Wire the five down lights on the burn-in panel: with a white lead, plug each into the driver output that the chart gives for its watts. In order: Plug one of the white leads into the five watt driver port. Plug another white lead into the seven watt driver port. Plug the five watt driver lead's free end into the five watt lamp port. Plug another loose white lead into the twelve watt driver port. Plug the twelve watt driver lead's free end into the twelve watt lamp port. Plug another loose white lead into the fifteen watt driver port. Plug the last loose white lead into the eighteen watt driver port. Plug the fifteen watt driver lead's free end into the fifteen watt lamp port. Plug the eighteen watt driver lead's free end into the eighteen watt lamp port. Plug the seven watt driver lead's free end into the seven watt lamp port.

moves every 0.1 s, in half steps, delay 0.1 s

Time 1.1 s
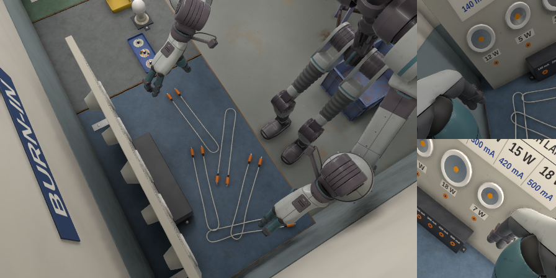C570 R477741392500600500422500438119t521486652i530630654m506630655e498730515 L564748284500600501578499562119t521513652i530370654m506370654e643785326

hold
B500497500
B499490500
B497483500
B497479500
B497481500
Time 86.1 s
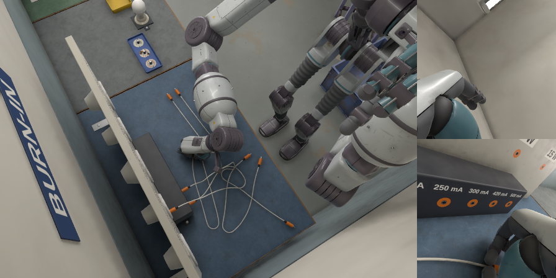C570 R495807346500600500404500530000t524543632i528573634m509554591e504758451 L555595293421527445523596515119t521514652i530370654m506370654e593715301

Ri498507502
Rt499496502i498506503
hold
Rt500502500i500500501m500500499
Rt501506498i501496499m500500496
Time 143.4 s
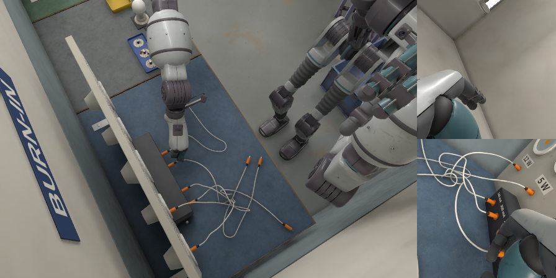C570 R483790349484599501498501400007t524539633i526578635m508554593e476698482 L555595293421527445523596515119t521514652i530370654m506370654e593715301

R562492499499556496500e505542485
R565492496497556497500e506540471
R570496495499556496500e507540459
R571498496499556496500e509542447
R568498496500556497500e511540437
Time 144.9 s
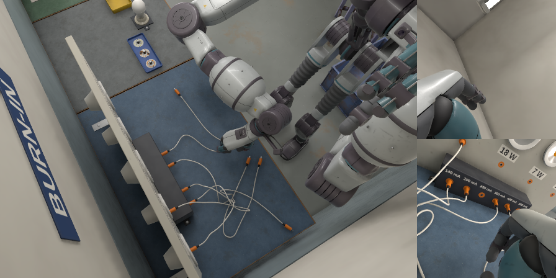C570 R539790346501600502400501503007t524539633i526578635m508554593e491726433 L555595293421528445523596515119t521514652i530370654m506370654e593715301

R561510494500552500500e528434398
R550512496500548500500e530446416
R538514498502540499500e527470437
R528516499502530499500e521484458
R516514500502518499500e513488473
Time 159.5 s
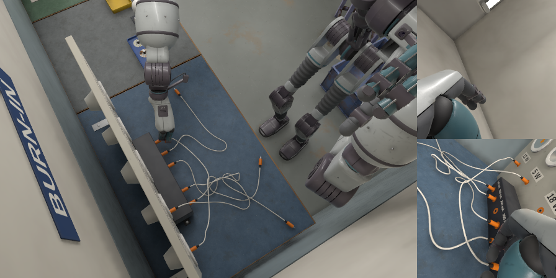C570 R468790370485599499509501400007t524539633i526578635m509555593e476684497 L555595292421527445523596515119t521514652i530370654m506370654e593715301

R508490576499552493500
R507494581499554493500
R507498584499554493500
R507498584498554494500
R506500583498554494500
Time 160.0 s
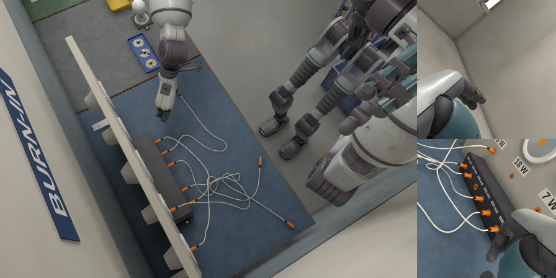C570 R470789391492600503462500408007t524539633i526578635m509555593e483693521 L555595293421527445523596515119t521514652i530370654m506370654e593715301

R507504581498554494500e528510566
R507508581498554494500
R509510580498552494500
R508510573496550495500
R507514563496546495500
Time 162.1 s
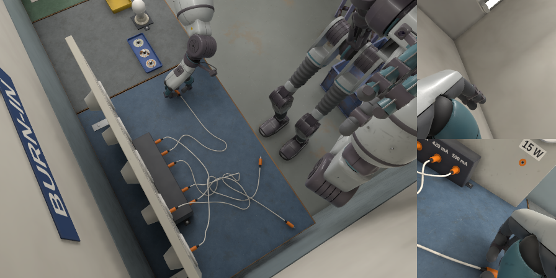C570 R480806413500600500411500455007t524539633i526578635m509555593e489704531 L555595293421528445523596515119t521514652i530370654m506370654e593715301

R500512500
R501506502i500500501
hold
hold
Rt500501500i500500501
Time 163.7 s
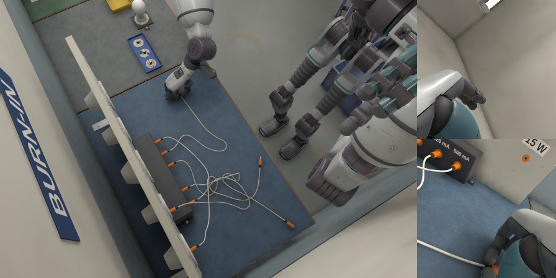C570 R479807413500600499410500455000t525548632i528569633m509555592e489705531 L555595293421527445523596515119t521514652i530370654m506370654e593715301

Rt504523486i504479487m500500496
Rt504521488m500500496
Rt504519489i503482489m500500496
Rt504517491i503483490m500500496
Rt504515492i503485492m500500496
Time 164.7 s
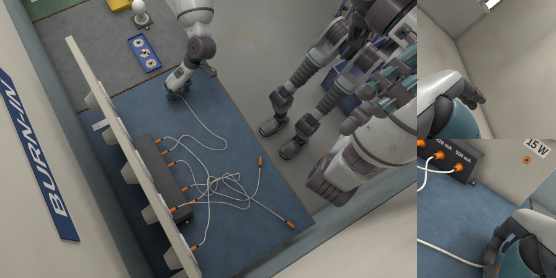C570 R479803413500600500413500450000t522549632i527568635m509555583e489702532 L555595293421527445523596515119t521514652i530370654m506370654e593715301

R469448479497458497500t504513494
R459448475497450497500t504513493i502487492
R452448470497446497500t503514492i499487492e499458508
R451452466497444497500t503512493i499488493e492456494
R453454467496446495500
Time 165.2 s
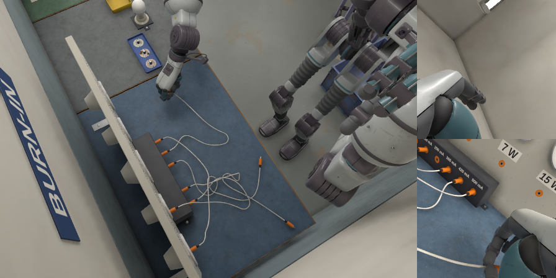C570 R469791406502600499443501418000t521550632i528568635m509555584e489692535 L555595293421527445523596515119t521514652i530370654m506370654e593715301

R454458469496450495500t505514493i503486492e485460473
R455462470497454497500e480458462
R458466470500458497500t505515492i503485491
R459470472500460497500e483496462
R457468472499456496500t506516491i504484490m500500499e485524465
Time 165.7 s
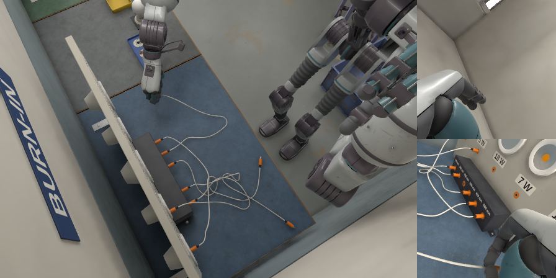C570 R457781398505600500481501402000t521550633i528567636m509555584e485685526 L555595293421527445523596515119t521514652i530370654m506370654e592715301

R454470469499452496500e483534456
R453472467499450496500t506518490i503483489e477528438
R454474466500452497500
R458482467500460497500
R466494474500470497500t506519489i504482488m500500499
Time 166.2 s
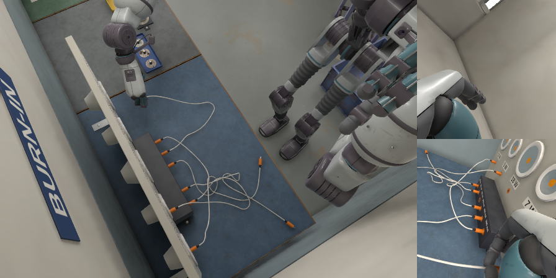C570 R446774390509600502522500403000t521550633i528567636m509555583e479692511 L555595293421528445523596515119t521514652i530370654m506370654e593715301

R473500481500482500500
R480504489500490500500t506520488i504481487
R488502495
R496500498501500502500t507521487i505480486m500500499
R500500500
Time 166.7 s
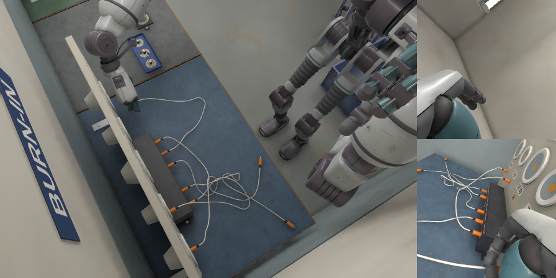C570 R441775387509600503531500405000t521550633i527567636m509555582e478694503 L555595293421527445523596515119t521514652i530370654m506370654e593715301

hold
Rt507522486i505479485
R499500498498500504500
R495500497498500507500t507523485i505478484m500501499
R490498495495500512500
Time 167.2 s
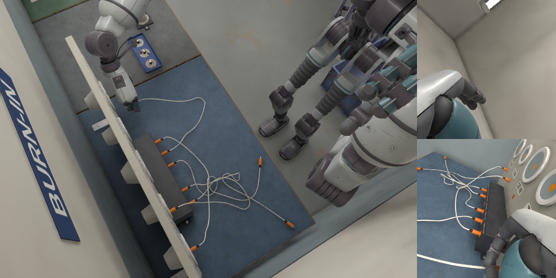C570 R441775387507600503531500405000t521550633i527567636m509555581e478694504 L555595293421527445523596515119t521514652i530370654m506370654e593715301

R486498493492500518500e502490514
R484498490493500522500t507524484i505477483m500500499
R485498489493500522500
R485500492493500519500t507525484i505476482
R483502493493500517500
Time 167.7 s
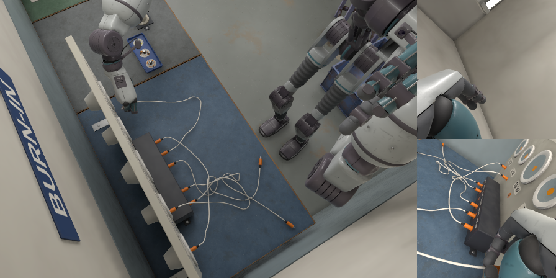C570 R436774384490599497531500405000t521550633i528567636m509556580e478692507 L555595293421527445523596515119t521514652i530370654m506370654e592715301

R485504495496500511500t508526483i506475481m500500499
R490504495
R496504498
R497502500
hold
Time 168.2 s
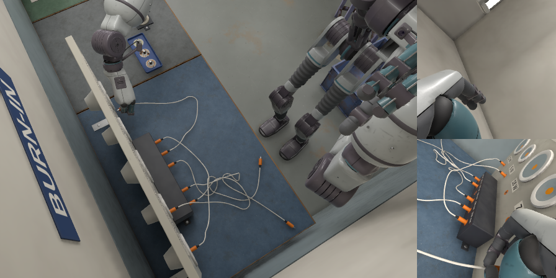C570 R433775383484599495531500405000t521550633i527568636m509556579e478692507 L555595293421527445523596515119t521514652i530370654m506370654e592715301

hold
R497504500
R492508499
R490510498
R490508498
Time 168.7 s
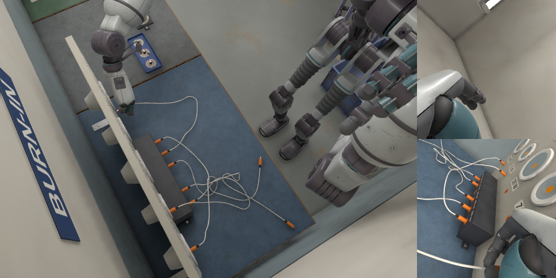C570 R432776383484599495531500405000t520550633i527567636m509556579e478693506 L555595293421527445523596515119t521514652i530370654m506370654e593715301

R493504498
R495502497
hold
hold
R496500498
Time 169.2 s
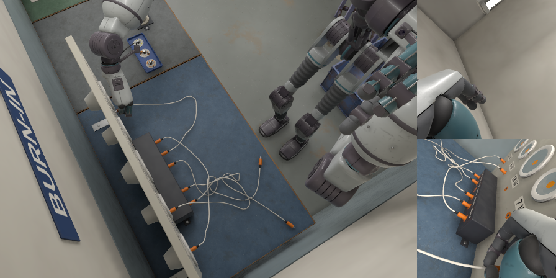C570 R431777383484599495531500405000t520550633i527567636m509556579e478694505 L555595293421527445523596515119t521514652i530370654m506370654e592715301

hold
Rt508525484i506476482
R499498498t507521487i505479486m500501499
R502496499t507518490i504482489
R503492497498500501500t506514492i503486491
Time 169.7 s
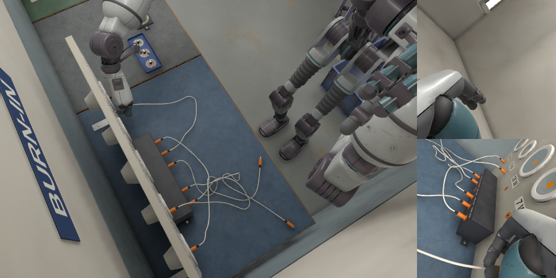C570 R431777383484599494531500405000t520550633i527567636m509556578e478694505 L555595293421527445523596515119t521514652i530370654m506370654e593715301

R503486495500500503500t506512493i503488492
R502482493500500503500t505511494i502489493
R502482493500500503500t504511495i500490494
Rt503510495
R499494496498500501500i502491494m500499501
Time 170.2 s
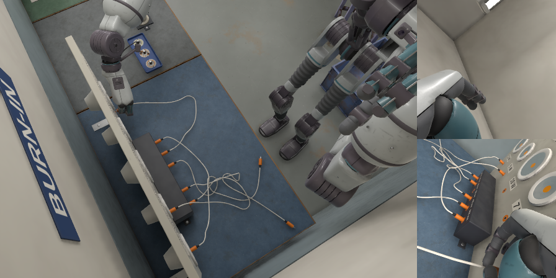C570 R432774382482598494531500405000t522549633i527567637m509557578e478692506 L555595293421527445523596515119t521514652i530370654m506370654e592715301

hold
Rt503510495
hold
Rt503511495i501490494
R496498495t504518490i502483489m500500502
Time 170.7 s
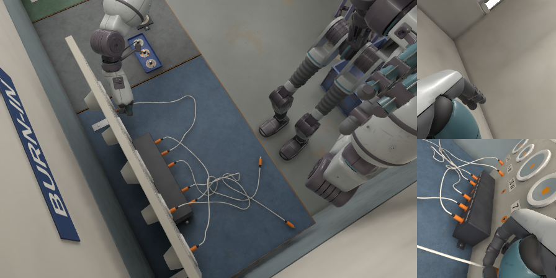C570 R431774382482598494531500405000t523549633i528567636m509556579e478692506 L555595293421527445523596515119t521514652i530370654m506370654e592715301

R493498492t506526483i505476482
R491498492t506527482i505475480m500500501e497494487
R489498491t506528482m500500499
R487496488
R485496486
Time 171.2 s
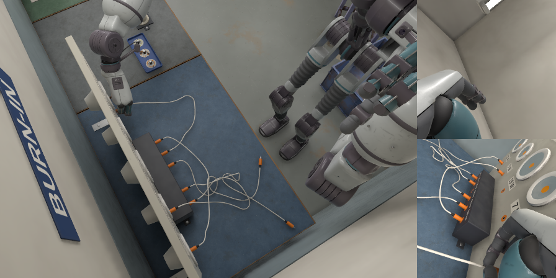C570 R431774382482598494531500405000t522549633i528567636m509556579e478692505 L555595293421527445523596515119t521514652i530370654m506370654e593715301

hold
R489496491
hold
hold
R497498497
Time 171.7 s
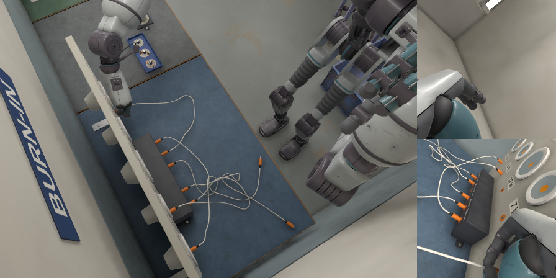C570 R430774381482598494531500405000t522549633i528567636m509555579e478692504 L555595293421527445523596515119t521514652i530370654m506370654e593715301

R503500503500500500500t507527482i506475481m500500499
R504500502t505520487i504482486m500500502
Rt503504496i501497495m500499508
R503496500t502493500i499508499m500500510
Rt503491500i499509499
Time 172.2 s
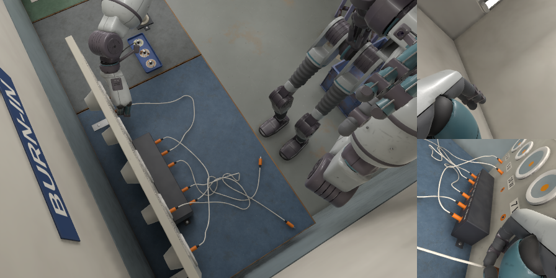C570 R430774381482598494531500405000t523547632i527571635m509555588e478692505 L555595293421527445523596515119t521514652i530370654m506370654e593715301

Rt502490501i499509500m500500507
Rt500495500i499504500m500500503
Rt500499500i500500501m500499503
Ri500499500
Ri500499500
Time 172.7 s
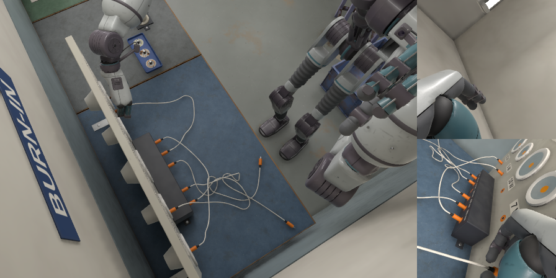C570 R430774382482598494531500405005t524540633i526576635m509554593e478692505 L555595293421527445523596515119t521514652i530370654m506370654e593715301

hold
R501502502
R500502500
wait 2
R507490502500502500500t500498500i500502500
R517482501500506500500
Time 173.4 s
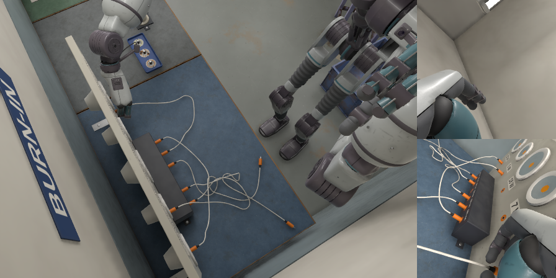C570 R431774382482598494530500405005t524540633i526576635m509554593e478692506 L555595293421528445523596515119t521514652i530370654m506370654e593715301

R534478499500518497500
R550482493500528497500
R563486487500534497500e504460520
R572494482500536497500e501458507
R575500480500536497500e501478504
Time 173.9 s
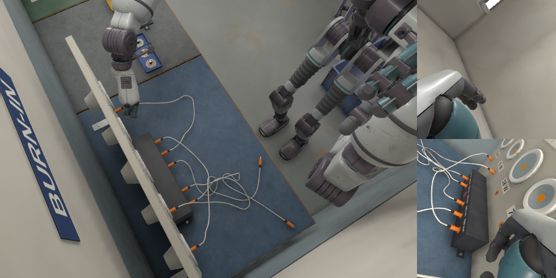C570 R442770380483599498510500400007t524538633i526578635m509554593e479684510 L555595293421527445523596515119t521514652i530370654m506370654e593715301

R577504478500538494500e502516509
R578506480500540494500e501540502
R584512477499542496500e498538491
R590510472497544497500
R596512470499544496500
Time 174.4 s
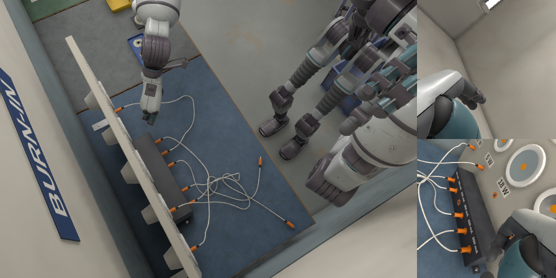C570 R466772374488599504470500405007t524538633i526578635m509554593e479690509 L554595293421528445523596515119t521514652i530370654m506370654e592715301

R596512470499544496500
R596516470500544497500
R596518470499544498500e490530424
R597518468497544497500e492530412
R598518470497544497500e495536403
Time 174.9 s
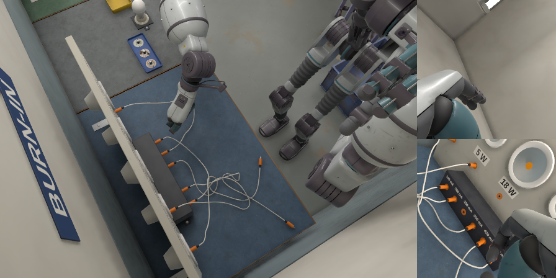C570 R489775367492599506438500421007t524538633i526578635m509554593e476698492 L555595293421527445523596515119t521514652i530370654m506370654e593715301

R598520470500544497500e499542392
R597520468500544497500e505544384
R597520468499542498500e511540379
R598522470499542498500e519536372
R598522470499544498500e529544372
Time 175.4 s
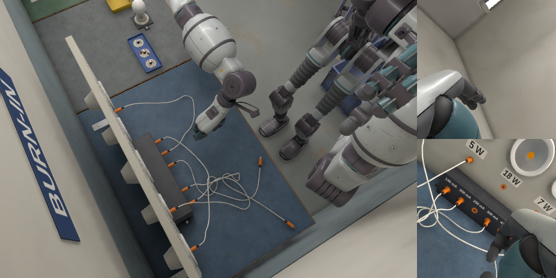C570 R515780359497600505413500451007t524538633i526578635m509554593e478709463 L555595293421528445523596515119t521514652i530370654m506370654e592715301

R597522468499544498500e538546374
R597524468500544497500e543522367
R597524468500546497500e545490360
R596524470499546498500e549474359
R591524471500546500500e556470366
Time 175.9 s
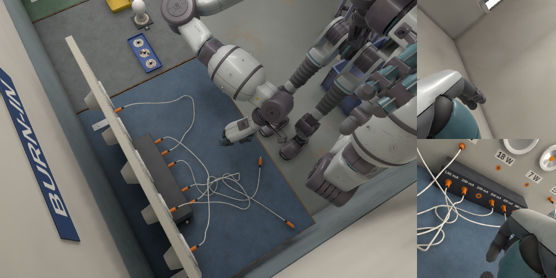C570 R540785351500600502401501490007t524538633i526578635m509554593e489713429 L555595293421528445523596515119t521514652i530370654m506370654e593715301

R584526474500544500500e561476381
R574522475500540500500e558480399
R558522481500534500500e548486424
R541518486499526498500e538490446
R522516492499516498500e523500472
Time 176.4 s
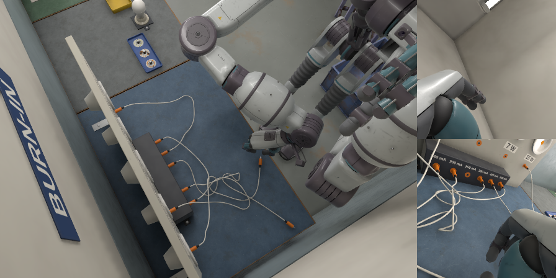C570 R559791345500600500403500525007t524538633i526578635m509554593e502708405 L555595293421527445523596516119t521514652i530370654m506370654e593715301

R511516498500510500500e512508487
hold
R502502499
hold
hold
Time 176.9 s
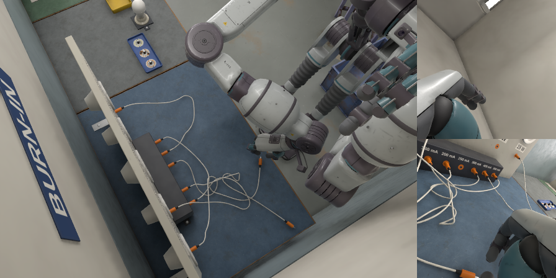C570 R561794344500600500405500531007t524538633i526578635m509554593e504709403 L555595293421527445523596515119t521514652i530370654m506370654e593715301

R498504494
R498510486
R497520476
R496528469
R496538471500498500500
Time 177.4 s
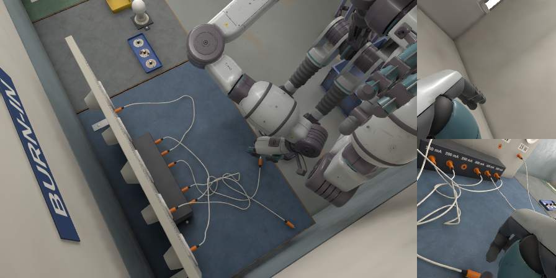C570 R561797340500600500405500531007t524538633i526578635m509554593e506711401 L555595293421527445523596515119t521514652i530370654m506370654e593715301

R499542480
R499540490499500498500e510516496
R499532496
R499520498
R501514502
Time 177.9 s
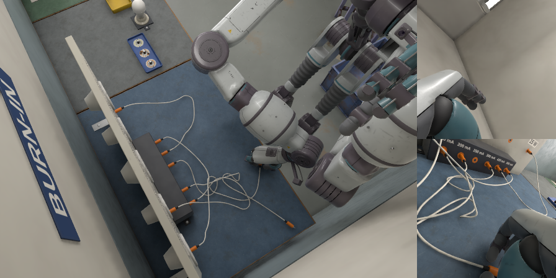C570 R560807337501600500405500531007t524538633i527578635m509554593e509715400 L555595293421528445523596515119t521514652i530370654m506370654e593715301

hold
R503506500
Rt500503500i500500501
Rt500506500i500497501
hold
hold
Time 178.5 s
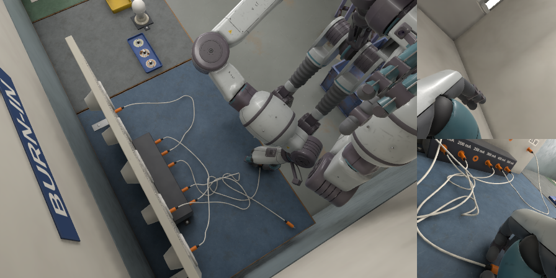C570 R560807337500600500405500531002t524543633i527577634m509554593e509716400 L555595293421527445523596515119t521514652i530370654m506370654e593715301

R503506500t500502500i500496501
Rt499502500
Rt500502500
Rt500498500i500496501
hold
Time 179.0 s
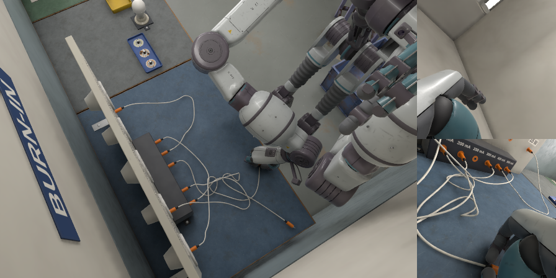C570 R560807337500600500405500531000t524545633i527574635m509554593e509715400 L555595293421527445523596515119t521514652i530370654m506370654e593715301

Ri500496501
Ri500496501
Ri500496501
Ri500496500
Ri500496500
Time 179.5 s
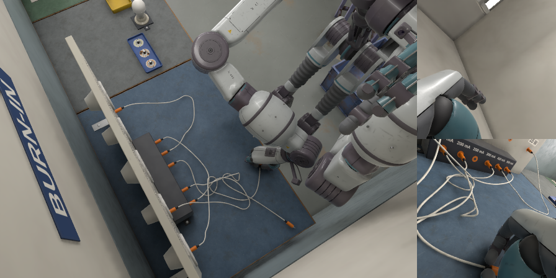C570 R560807337500600500405500531000t524543633i527571635m509554593e509715400 L555595293421527445523596515119t521514652i530370654m506370654e593715301

Ri500496500
hold
Ri500501501
Rt501510496i501492496m500500498
Rt503520490i504483490m500499496
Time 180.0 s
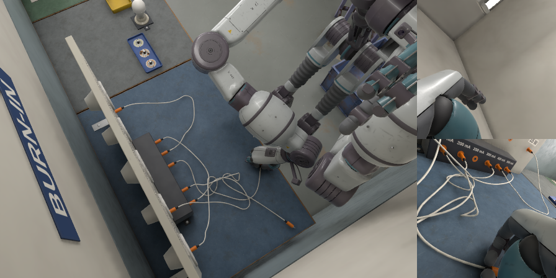C570 R560807337500600500405500531000t524543633i527570635m509554593e509716400 L555595293421527445523596515119t521514652i530370654m506370654e593715301

Rt504526485i505477485
Rm500500496
Rt503520489i504480488m500500496
Rt504517491i504482490m500500496
Rt503515492i503484491m500500496
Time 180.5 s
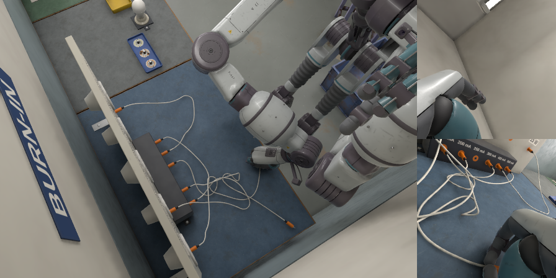C570 R560807337500600500405500531000t524549631i528567634m509554586e509716400 L555595293421527445523596515119t521514652i530370654m506370654e593715301

Rt503514493i503486492m500500497
R503504500t502511495i502488494m500501498
R500496500502496499500t502509496i502490495
R496486501500492500500t502506498i502493497m500501501
R484474500500480500500t502504499i501495498m500500502
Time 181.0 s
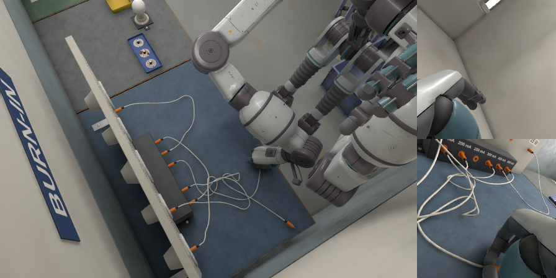C570 R560806337501600500404500529000t523548632i528567635m509554583e508714401 L555595293421527445523596515119t521514652i530370654m506370654e593715301

R470464499497468500500t501502500i500497499m500500503e466446519
R453460498497458500500m500500503e454430532
R443462499497450500500e447424546
R436464497496446498500m500500502e445424559
R434466497496446498500e444428570
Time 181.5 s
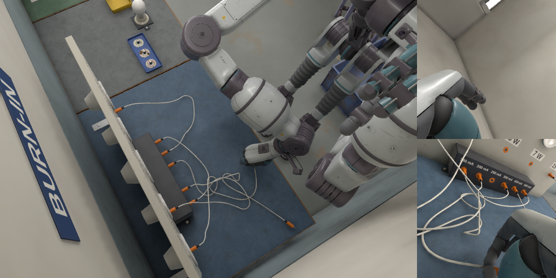C570 R548796336501600498401501490000t524547633i528567636m509554587e497697410 L555595293421527445523596515119t521514652i530370654m506370654e593715301

R431468497496446498500m500500502e445434580
R429470498496446498500e449438584
R429472498496446498500e453444589
R428472497495448497500e457448593
R428470494495448497500e462452594
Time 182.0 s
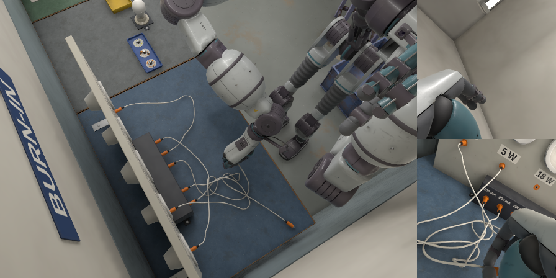C570 R532789335503600497415501448000t524547633i528567636m509554589e484681431 L555595293421527445523596515119t521514652i530370654m506370654e593715301

R427472495495446497500e468456591
R427474495496446495500e476456585
R427476495496446495500e484456573
R427474492496448495500
R429478495498448494500e494458548
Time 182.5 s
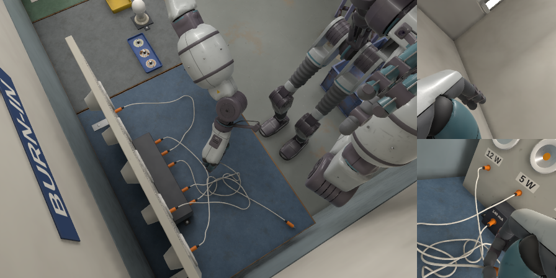C570 R511782334507600497453501412000t524547633i528567636m509554589e479669450 L555595293421527445523596515119t521514652i530370654m506370654e593715301

R437478494499454496500e500464527
R447482494499460496500
R454486493499466496500
R461486492497472497500e522438470
R467488492499478498500e509476486
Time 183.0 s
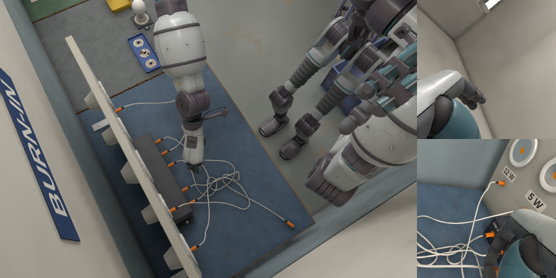C570 R498777333511599499487501401000t524547633i528567636m509554589e482655449 L555595293421527445523596515119t521514652i530370654m506370654e593715301

R471492494500480500500e491524514
R470494497499480498500e478558535
R472496498499480498500e473582548
R462492496499474498500e474600546
R455492494500466497500e481612536
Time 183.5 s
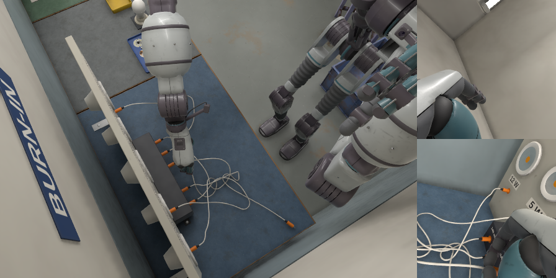C570 R490775331512599501506500400000t524547633i528567636m509554589e477669457 L554595293421527445523596515119t521514652i530370654m506370654e592715301

R452492491500462497500m500500499e489606515
R455494488500466497500
R465504491500476497500
R475504490500488500500
R488504492m500500501
